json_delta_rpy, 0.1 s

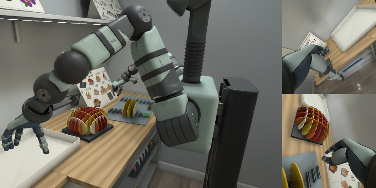R 526 -462 180, 13 -8 -99, 81 58 6, 4, tips 13 27 104, 13 51 106, 5 36 62, -8 34 55. L 439 349 298, 0 0 -100, -100 0 0, 81, tips 13 10 103, 18 -89 104, 3 -89 105, -11 -90 102. Base. Camera 49 712 607, 24 -92 -31, -96 -27 4

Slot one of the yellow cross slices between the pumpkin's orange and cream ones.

{"right": {"position": {"x": -9.3, "y": -21.9, "z": -0.1}, "rotation": {"roll": -0.3, "pitch": 0.5, "yaw": -6.3}}}
